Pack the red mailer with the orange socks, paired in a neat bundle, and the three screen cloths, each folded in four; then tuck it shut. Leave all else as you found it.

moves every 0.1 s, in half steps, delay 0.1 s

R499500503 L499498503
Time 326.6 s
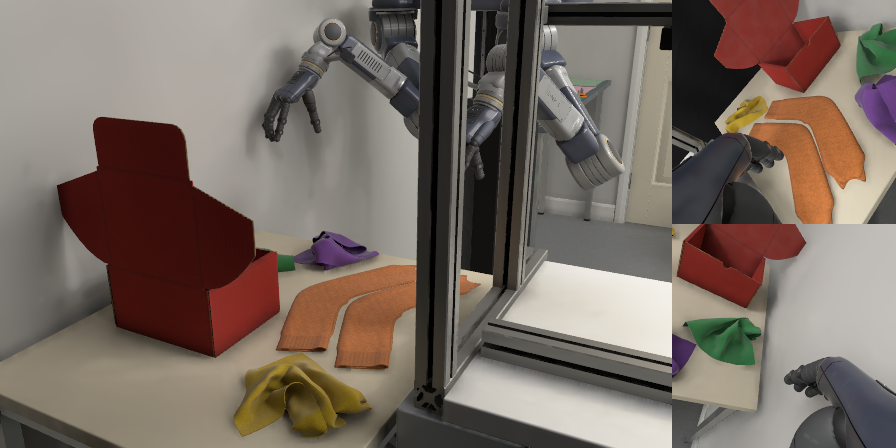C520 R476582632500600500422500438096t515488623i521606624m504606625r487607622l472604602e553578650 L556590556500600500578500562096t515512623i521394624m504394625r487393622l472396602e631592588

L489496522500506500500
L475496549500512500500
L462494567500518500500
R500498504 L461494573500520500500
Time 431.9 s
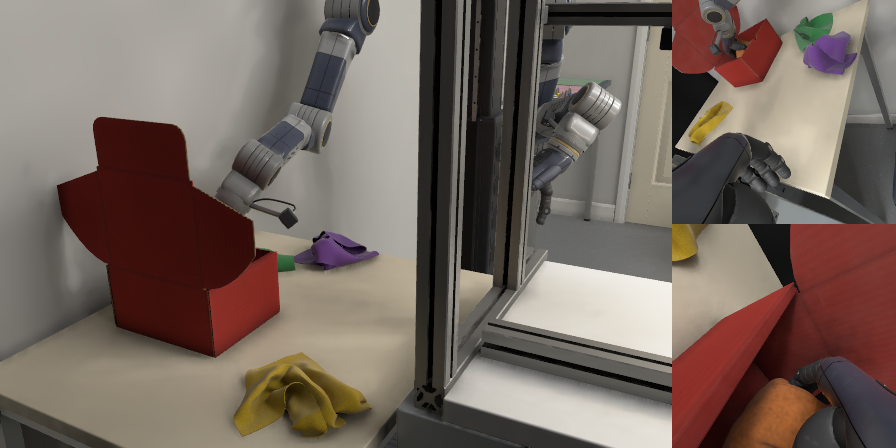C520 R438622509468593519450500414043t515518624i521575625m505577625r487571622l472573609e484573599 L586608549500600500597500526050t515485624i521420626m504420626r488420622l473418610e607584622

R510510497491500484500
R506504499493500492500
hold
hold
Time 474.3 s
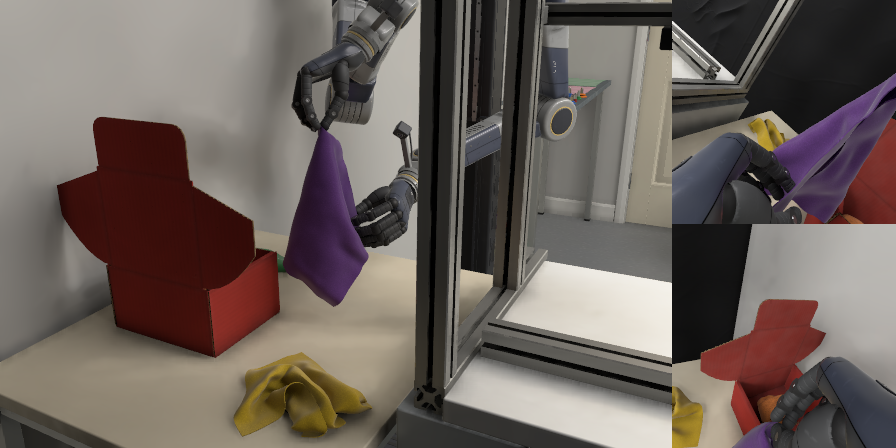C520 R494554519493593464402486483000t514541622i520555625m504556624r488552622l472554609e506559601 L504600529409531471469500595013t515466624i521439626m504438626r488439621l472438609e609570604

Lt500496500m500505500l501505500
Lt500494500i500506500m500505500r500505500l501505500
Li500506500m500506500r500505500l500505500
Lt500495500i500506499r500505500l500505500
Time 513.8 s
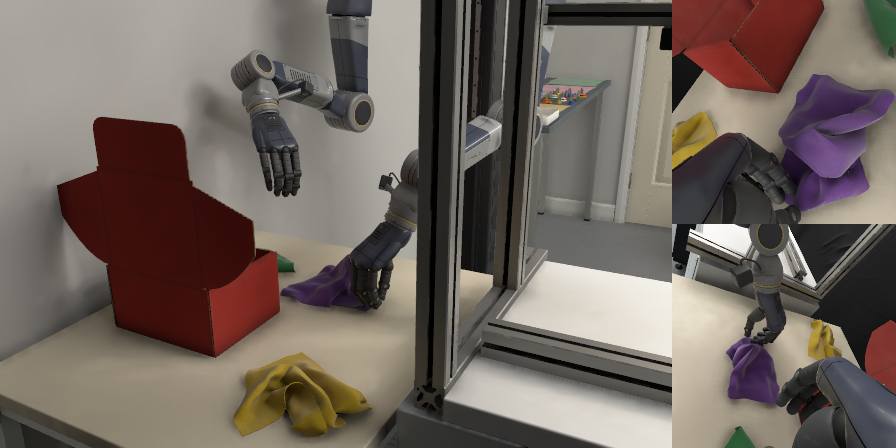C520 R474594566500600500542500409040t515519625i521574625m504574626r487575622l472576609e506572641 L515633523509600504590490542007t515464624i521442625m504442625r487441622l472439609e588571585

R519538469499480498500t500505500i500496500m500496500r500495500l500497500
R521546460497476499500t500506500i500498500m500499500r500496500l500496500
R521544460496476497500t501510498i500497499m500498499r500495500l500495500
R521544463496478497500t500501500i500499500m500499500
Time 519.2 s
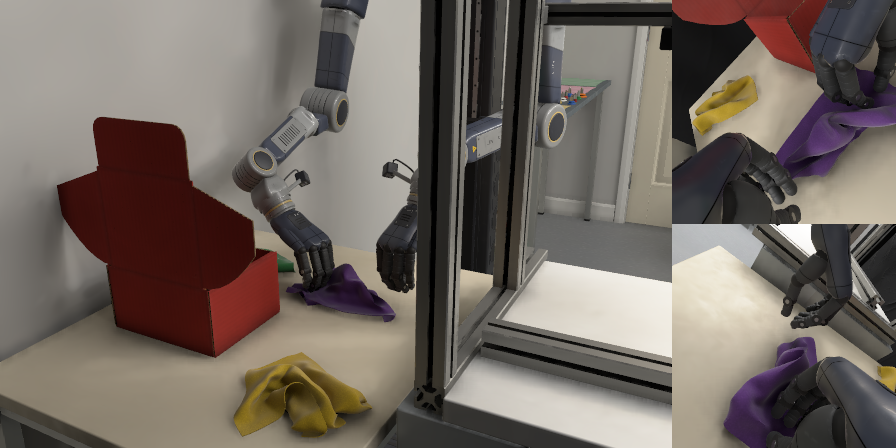C520 R488633540505600496579494438011t515533624i521559625m504559625r487561622l472563609e492567623 L524627526503600503571495571007t515464624i521442625m504442625r487441622l472439609e601572592

L474516508
Rt501502500r500495500l500495500 L484512504
Rt501507498i499498499m501500500 L494510501
Rt501511497i499495499m500498500 L497510499
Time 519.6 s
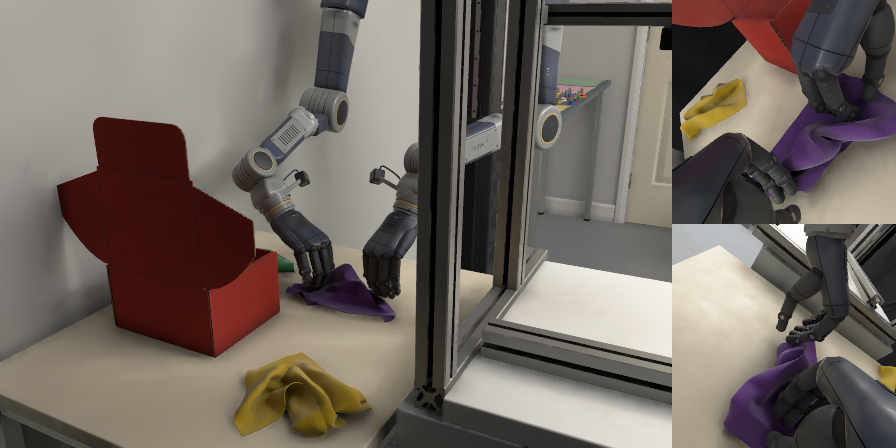C520 R487633540505600496579494438011t515533624i521560625m504559625r487560622l472562609e492567623 L519631527504600504571495571007t515464624i521442625m504442625r487441622l472439609e598572591

L499510498
L499508498
Rt500502500r500499500l501499500 L499508498
Rt500499500i500499500r500498500l501498500 L500506500
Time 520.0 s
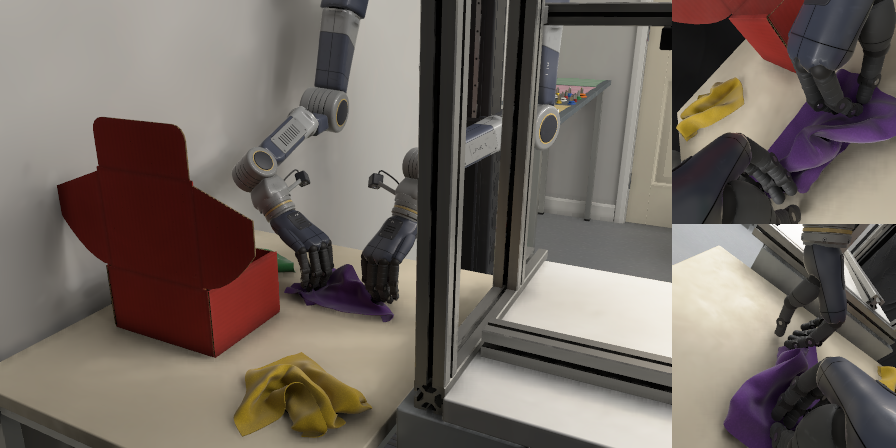C520 R488633540505600496579494438001t515541622i521557624m504558625r487556622l472558609e492567623 L518633527503600504571495571007t515464624i521442625m504442625r487441622l472439609e597572590

Rt500498501
Rt500498501i501500500 L508504507
Rt500498501i500501500 L516504512i500497500
Rt500498501r500499500l500499500 L521504513i499498500
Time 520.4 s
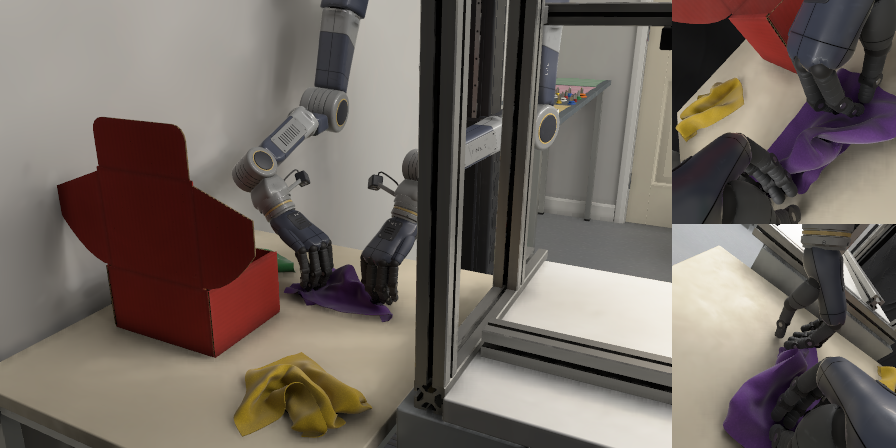C520 R488633540505600496579494438003t515539623i521556624m504558624r487554622l473556609e492567623 L518633527503600503571496571007t515464624i521443625m504442625r487441622l472439609e597572590

Rt500497501i500501501 L522504515
L522504515i500499501
L520504514i500499501
L521504513
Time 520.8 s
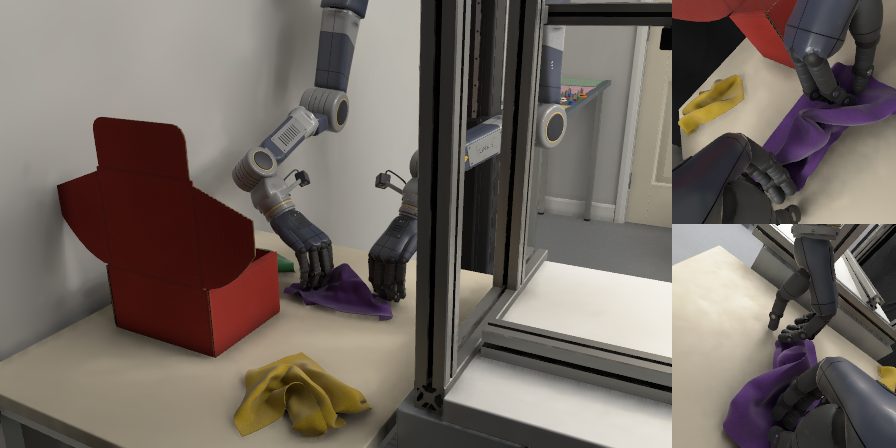C520 R488633540505600496579494438005t515538624i521557625m504558624r487553622l473555609e492567623 L522633529503600503571496571008t515464624i521441625m504442625r487441622l472439609e602572592

Rm500500501 L523506512i500501500
L526506510
L527506508i500502499
Rr500499500l500499500 L525504504
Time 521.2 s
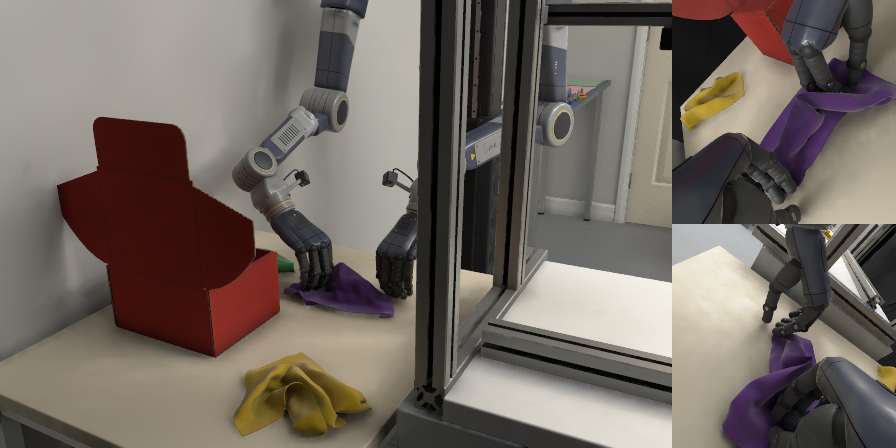C520 R488633540505600496579494438005t515537624i521557625m504557625r487553622l473555609e492567623 L526633531503600503571496571008t515464624i521440626m504442625r487441622l472439609e606572594

L524504502i500501500
L525502504
L525502504
L525502504
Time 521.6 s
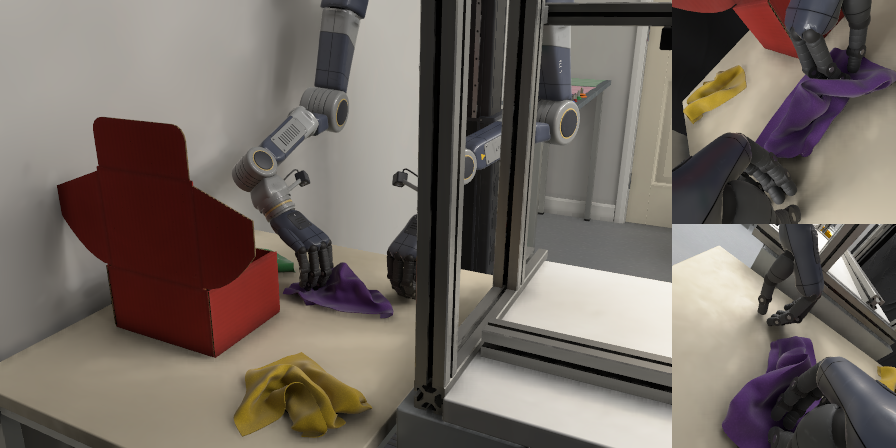C520 R488633540505600496579494438005t515537624i521557625m504557625r487552622l473554609e492567623 L531633532503600503571496571007t515464624i521442625m504442625r487441622l472439609e609571596

L524502502e519496501
L523502501
L522502499
L523502496
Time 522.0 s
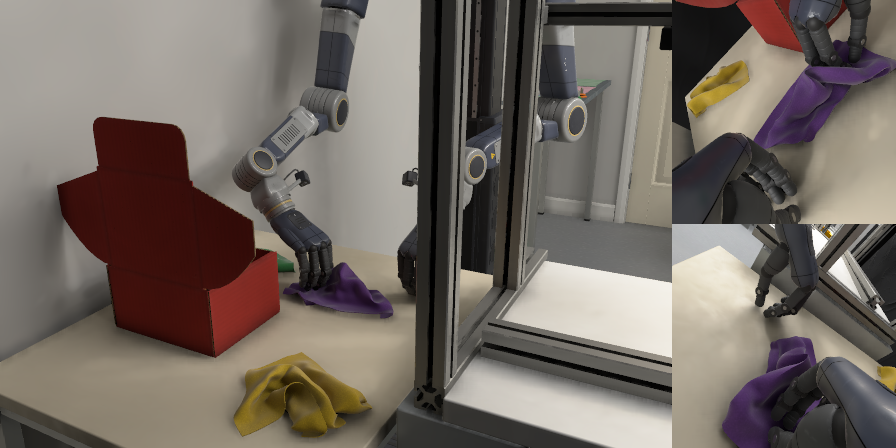C520 R488633540505600496579494438005t515537624i521557625m504557625r487552622l473554609e492567623 L535633532503600503571495571007t515464624i521442625m504442625r487441622l472439609e613570596

L522502494
L522502494
L522502494
hold
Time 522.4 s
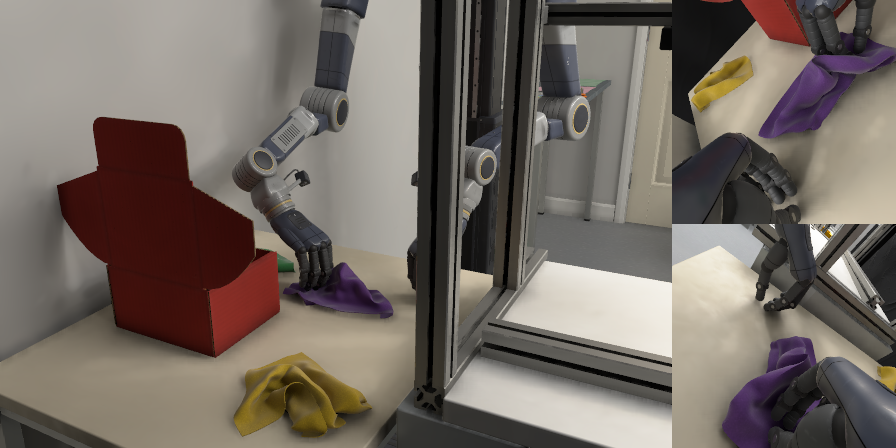C520 R488633540505600496579494438005t515537624i521557625m504557625r487552622l473554609e492567623 L539633531503600503571495571007t515464624i521442625m504442625r487441622l472439609e615570598

L507502501
Li500499500
hold
R500502504 L501500502
R499494507497500495500 L493492499
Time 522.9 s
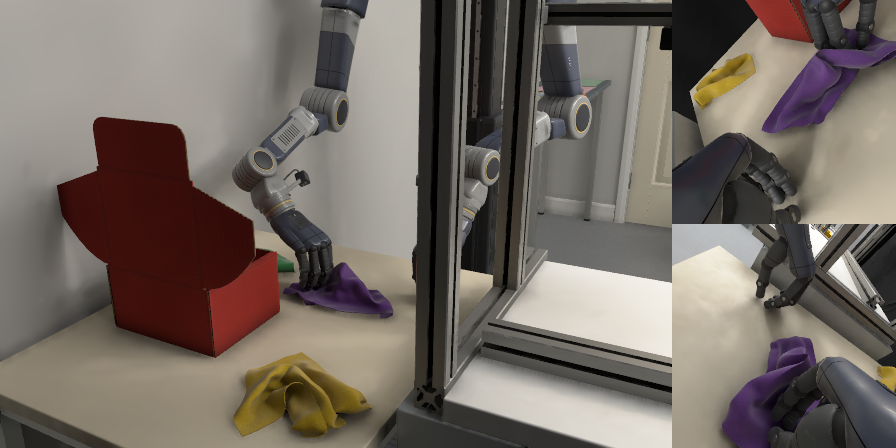C520 R488633540505600496579494438005t515537624i521557625m504557625r487552622l473554609e492567623 L541633530503600503571495571007t515464624i521442625m504442625r487441622l472439609e616570598

R500482509493500492500 L483484498
R500474509492500491500 L478476498
R499474510491500489500 L477476499
R504484516490500487500t500497500i500503500m500503500r500509500l499508500 L465484504
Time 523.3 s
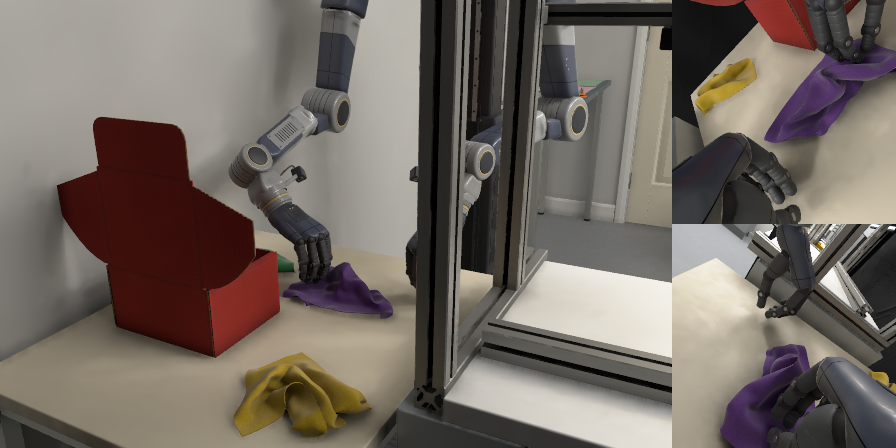C520 R488629541511599492578487439006t515537624i521558625m504558625r487552622l473554609e493568625 L538630530504600504570495571008t515464624i521442625m504442625r487441622l472439609e614570597

R512494521490500487500 L452492509
R513496523490500487500i500502500r500506500l500507500 L448498509
R510496522490500487500r500502500 L448498509
R510498522489500485500 L446498510
